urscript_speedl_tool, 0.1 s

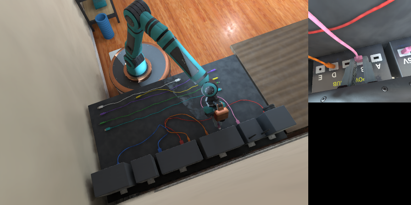R 255 1079 300, 25 65 -72, 95 0 32, 15. Camera 1133, -10 92 38, 99 11 0

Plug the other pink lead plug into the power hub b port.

speedl(in_tool([-0.007, 0.003, 0.020, 0.00, 0.00, 0.00]), a=5)
rq_move(255)
